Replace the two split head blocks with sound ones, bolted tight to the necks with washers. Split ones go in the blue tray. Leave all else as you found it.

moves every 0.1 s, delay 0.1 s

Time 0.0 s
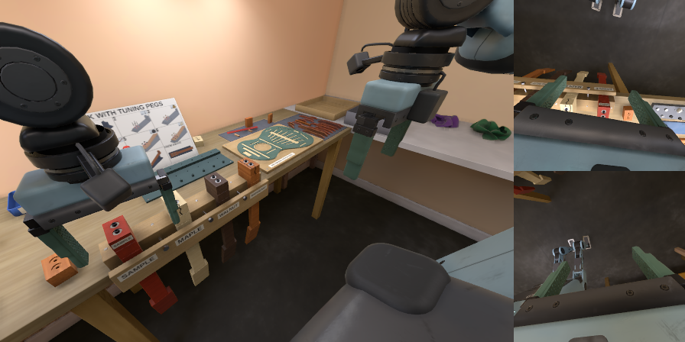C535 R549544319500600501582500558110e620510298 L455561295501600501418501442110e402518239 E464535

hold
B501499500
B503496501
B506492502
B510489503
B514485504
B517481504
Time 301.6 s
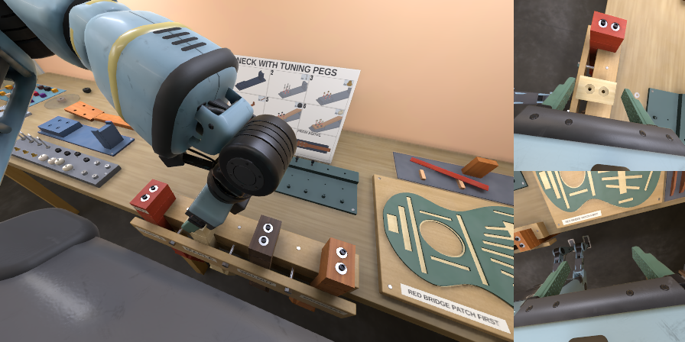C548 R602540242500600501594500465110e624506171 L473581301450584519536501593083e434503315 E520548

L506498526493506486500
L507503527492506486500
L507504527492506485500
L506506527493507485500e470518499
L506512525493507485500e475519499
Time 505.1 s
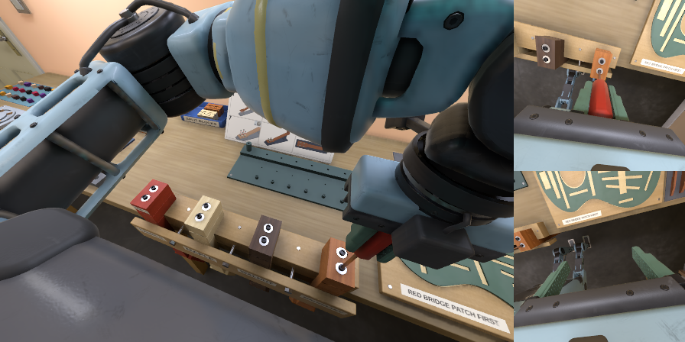C548 R602540242500600501594500465110e625506171 L536563272500600499590500456026e472522314 E520548

L500501502500552500500e500500500
L500501501500552500500
L500501501501552500500
L500501501500547500500
L500498501
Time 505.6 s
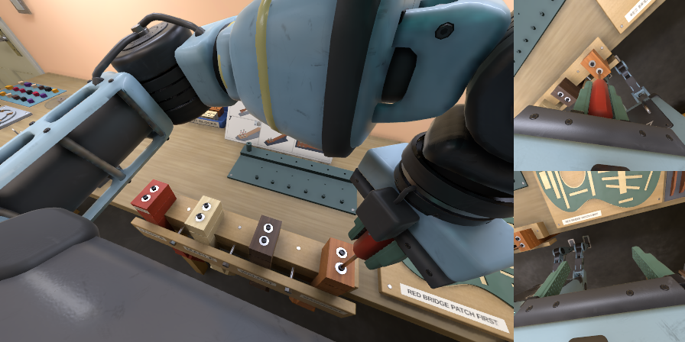C548 R602541242500600501594500465110e625506171 L536563272500600500514500401026e473525315 E520548

L500496501501498500500
L500496501501473500500
L500498500501455500500
L500499500501448500500
L500499500501447500500e496486498
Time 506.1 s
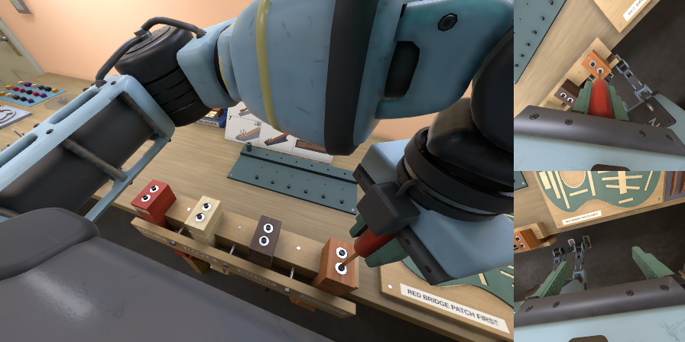C548 R602541242500600501594500465110e625506171 L536562272500600500529500404026e473525314 E520548

L500499500500446499500
L500499499500446499500e495484497
L500500499500446500500
L500500500500446500500
L501499500500446500500e496485496
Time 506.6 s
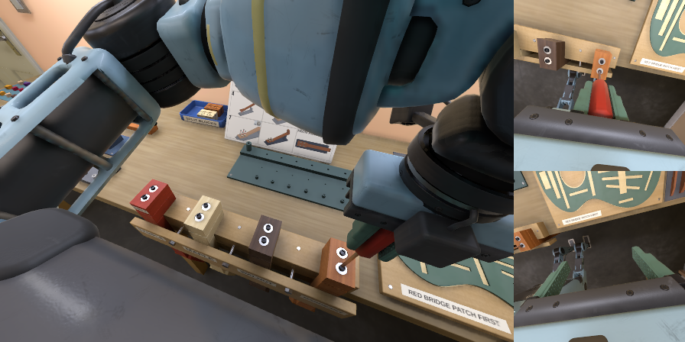C548 R602540242500600501594500465110e625506171 L536561272500600500596500473026e471517313 E520548

L500500500501447500500
L500500500501447500500e496482494
L500500500500447500500
L500499500500447500500e496483493
L500500500500446500500
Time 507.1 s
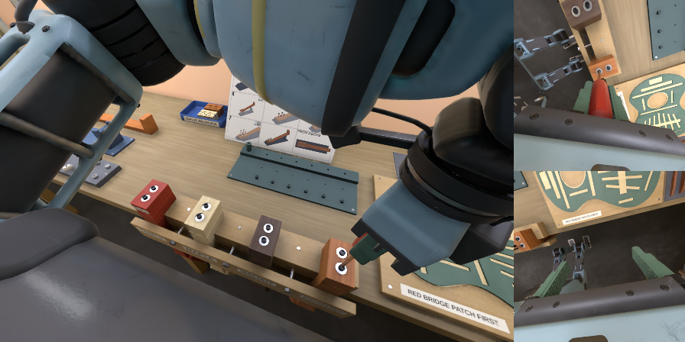C548 R602540242500600501594500465110e625506171 L536562272500600500575500567026e469509310 E520548

L500499500501446499500e496482491
L500499500501446500500
L500499500500447500500e496481489
L500500500500447500500
L500500500500447500500e496480487
